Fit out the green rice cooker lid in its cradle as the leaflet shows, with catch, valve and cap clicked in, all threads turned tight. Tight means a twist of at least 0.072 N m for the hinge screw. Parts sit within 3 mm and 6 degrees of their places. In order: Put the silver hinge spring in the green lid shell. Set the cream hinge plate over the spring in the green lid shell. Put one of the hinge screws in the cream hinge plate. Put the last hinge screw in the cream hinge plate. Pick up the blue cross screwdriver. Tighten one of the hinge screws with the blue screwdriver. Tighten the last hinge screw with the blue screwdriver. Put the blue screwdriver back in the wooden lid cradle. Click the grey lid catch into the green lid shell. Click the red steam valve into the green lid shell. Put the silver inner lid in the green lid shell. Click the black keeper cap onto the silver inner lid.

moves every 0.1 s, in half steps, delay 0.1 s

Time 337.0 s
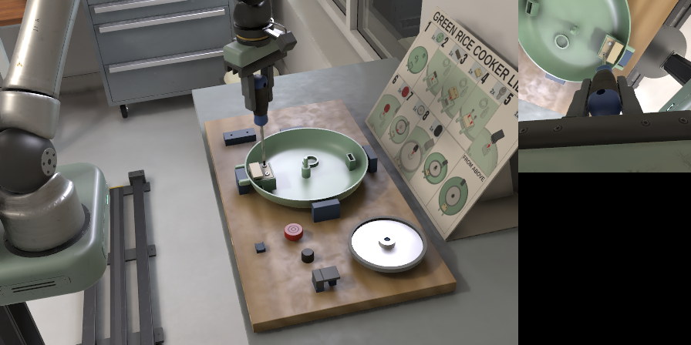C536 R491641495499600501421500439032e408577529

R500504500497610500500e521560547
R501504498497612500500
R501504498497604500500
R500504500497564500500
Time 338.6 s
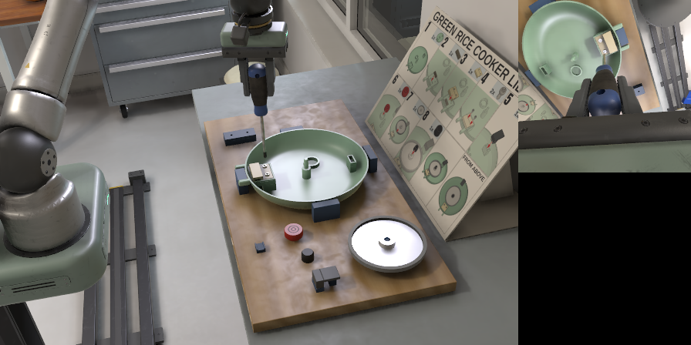C536 R492635497500600500400500506032e411586537

R544494583499404492500e487478484
R541502599496406479500e468484495
R532506607498408468500e445486502
R521516609494412457500e426490510
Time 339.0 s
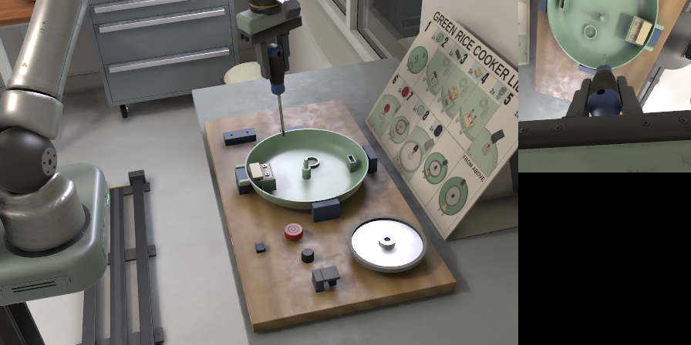C536 R500634514508600500423506437032e407581534

R519530605489416450500e416494512
R513548600481420447500e418502514
R509564591477426446500e427508511
R506576582476440447500
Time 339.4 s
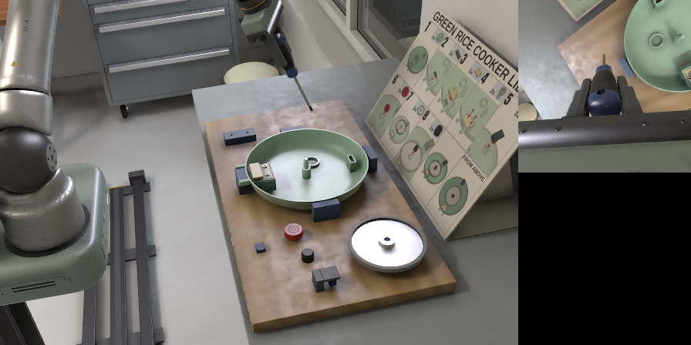C536 R504641538540591508483516403032e390580536

R506578566479458453500
R501564544490478464500
R497546523499494476506
R497526508
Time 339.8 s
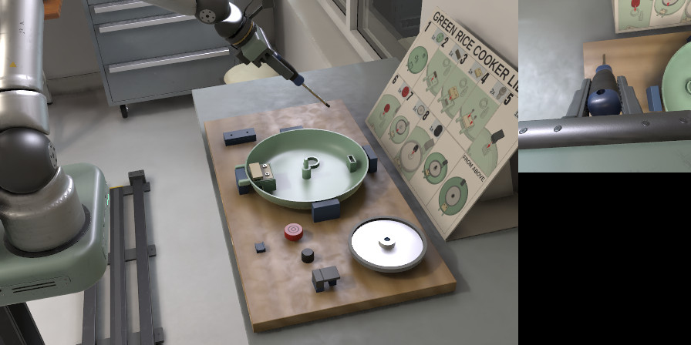C536 R505657553566574514520500402032e382581537

R496512499
R485518493
R472532493e497484488
R465548493500500500500e503484487
